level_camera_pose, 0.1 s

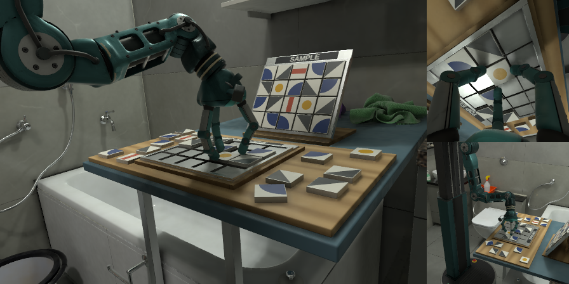R 13 163 594, 2 100 1, -98 1 20, 51, tips 0 -33 152, 30 17 152, -30 17 153. Base. Camera 211, -2 24 97, 100 8 0
R503541399502600501402501520051t500500500i500500500m500500500 B500500500

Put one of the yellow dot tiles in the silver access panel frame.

R503540399501600501402501520056t500496501m499500500
